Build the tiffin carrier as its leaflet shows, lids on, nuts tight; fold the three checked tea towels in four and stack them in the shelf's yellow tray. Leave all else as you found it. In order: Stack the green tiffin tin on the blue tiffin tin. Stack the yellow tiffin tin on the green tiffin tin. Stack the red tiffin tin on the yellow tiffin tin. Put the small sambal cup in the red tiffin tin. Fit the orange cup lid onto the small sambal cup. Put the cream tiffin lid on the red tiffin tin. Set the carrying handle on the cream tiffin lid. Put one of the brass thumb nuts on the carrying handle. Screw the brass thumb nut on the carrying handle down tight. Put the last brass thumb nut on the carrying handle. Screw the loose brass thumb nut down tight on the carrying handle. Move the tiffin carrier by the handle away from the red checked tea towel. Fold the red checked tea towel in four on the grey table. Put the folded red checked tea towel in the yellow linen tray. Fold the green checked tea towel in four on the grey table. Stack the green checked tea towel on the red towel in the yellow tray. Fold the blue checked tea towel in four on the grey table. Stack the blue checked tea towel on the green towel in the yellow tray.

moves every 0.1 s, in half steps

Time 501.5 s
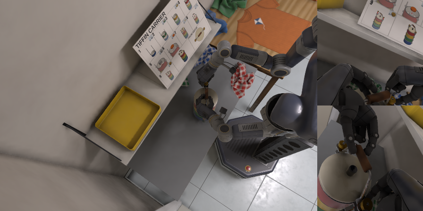C569 R524807392501600500416500446008t512529624i516562626m506544570r490540562l479539556e616778397 L522796366521547586597500476015t515468625i524438626m506439625r490460565l479461559e614770316

R503498500501558501500t506517495m500500497r500500497l500500498
R501498499501558501500
R502498496500558500500i502486495m500500497r500501497l500501498
R500498494500558500500
R500498494500558500500t507517495m500500497l500501498
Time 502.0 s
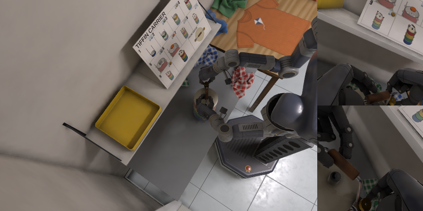C569 R524807393501600500400501498007t512529624i516559625m507544566r491541558l479540553e623780395 L522795366521547586597500476015t515468625i524438626m506439625r490460565l479461559e614770316

R500498494500558500500r499501499
R500498494500560500500
R500500494501560501500t508517495m500501498r499501499l500501499
R500500494501558499500
R500498494501558499500
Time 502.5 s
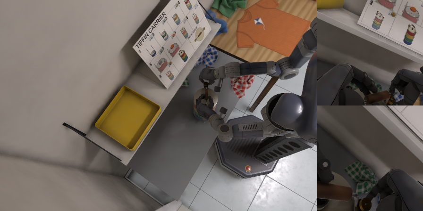C569 R524807393500600500414500551008t513530624i516560625m507545563r490542556l478541551e621779393 L522795366521547586597500476015t515468625i524438626m506439625r490460565l479461559e614770316

R500498494500554500500t508517495r500502499
R500498494500534500500
hold
hold
hold
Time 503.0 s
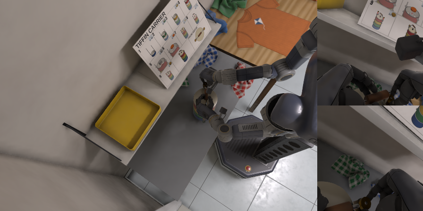C569 R524807393500600500431500572007t515530624i516560625m507545562r490543556l478542551e616778391 L522796366521547586597500476015t515468625i524438626m506439625r490460565l479461559e614770316

Rt503508498i501493498
Rt499500500i500499500
Rt500498500i500501500
Rt500497500i500502500
Rt501496500i500503500
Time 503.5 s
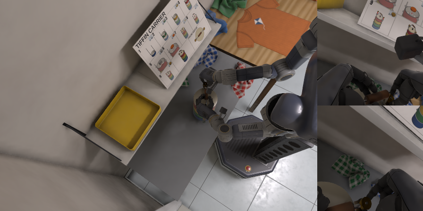C569 R524807392500600500430500572011t514528624i515564626m507545562r490543556l478542551e616778391 L522796366521547586597500476015t515468625i524437626m506438625r490460565l479461559e614770316

Rt501492500i500508499m500500502r500499502l500499501
Rt500495500i500509499m500499507r500496504l501498505
Rt500496500i500507500m500500507r500499505l500499504
Ri500502500m500500506r500499503l501498504
Rm500500505r500501504l501499504
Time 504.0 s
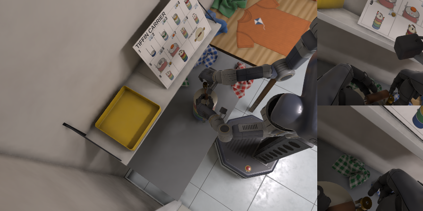C569 R524807392500600500430500572022t515522624i515573625m507544569r490541560l478540555e616778391 L522796366521547586597500476015t515468625i524437626m506438625r490460565l479461559e614770316

R503500500500482500500i500499500m500499504l501499504
R503500500500452500500m500499503r500501503l500501503
R503500500500432500500r500500502l500500501
R503498500499428501500l500500501
R503498500499430501500r500499501
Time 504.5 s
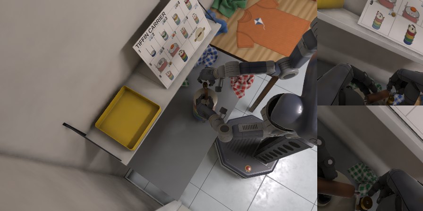C569 R524807392501600500406501535022t515521624i515572625m507543574r490541565l478539559e622780394 L522796366521547586597500476015t515468625i524437626m506438625r490460565l479461559e614770316

R503498500501432501500r500499501
R503498500501446501500
hold
R501498499500494500500
hold
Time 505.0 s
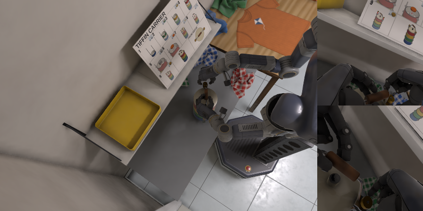C569 R524807392500600500400500498022t515521624i515572625m507543574r490540566l478539560e623780395 L522796366521547586597500476015t515468625i524437626m506438625r490460565l479461559e614770316

hold
Lt500495499i499503499m500503499
Lt501489497i499506498m500506498r500500498l500500498
Lt501482493i498510496m500509496r500500497l501500497
Lt501482493i498510496m500510496
Lt501482493i498511497m500511496r500500497l501499498
Lr500500497l501499498
Ll500500498
Lr500500497l500500498
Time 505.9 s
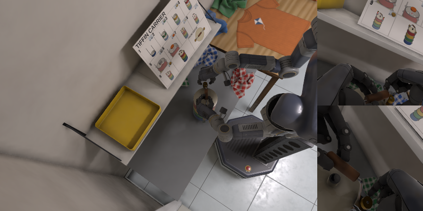C569 R524807392500600500400500498022t515521624i515572625m507543574r490540566l478539560e623780395 L522796366521547586597500476011t516466624i524439626m507440625r491460560l479460554e614770316

hold
R501500499500492500500t500501500i500499500 Lr500499498l500499498
R499500496500476500500t501507499i501494499m500500499r500500499l500500499
R497500494500458500500t500501500i500499500m500501501r500500501l501500500
R500500497500438500500t500507499i500493499m500500499r500500499l501500499 Lr499499499l500499499
